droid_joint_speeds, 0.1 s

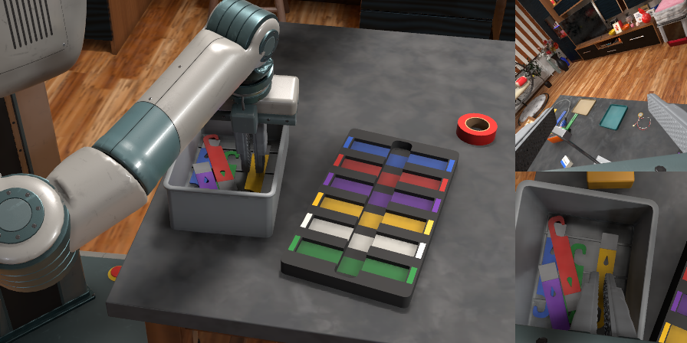R joints 69 -10 -77 99 -100 95 -28, 364 243 33, -20 20 -96, 71 70 0, 8. L joints 35 85 23 141 -103 85 22, 472 441 449, 94 1 -34, -15 -89 -43, 128. Torso joints 609. Camera 1078 -298 738, -62 47 -63, 62 79 -1

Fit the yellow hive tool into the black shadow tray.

[0.01, 0.00, 0.00, -0.01, 0.00, 0.00, -0.01, 0.76, 0.00, 0.00, 0.00, 0.00, 0.00, 0.00, 0.00, 0.00, 0.000]
